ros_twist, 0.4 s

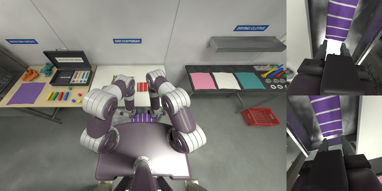R 304 -78 901, 13 6 -99, 99 0 13, 45. L 303 86 901, 12 -5 -99, -99 0 -12, 45. Base. Head 0 60. Camera 9 0 1779, 50 0 -87, 0 -100 0

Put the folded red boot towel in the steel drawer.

right_twist: {linear: {x: 0.112, y: -0.023, z: 0.051}, angular: {x: -0.05, y: 0.04, z: 0.00}}
right_gripper: {position: 0.048}
left_twist: {linear: {x: 0.107, y: -0.032, z: 0.049}, angular: {x: 0.03, y: 0.03, z: 0.00}}
left_gripper: {position: 0.048}
cmd_vel: {linear: {x: 0.000, y: 0.000}, angular: {z: 0.000}}
head: {pan: 0.00, tilt: 0.00}
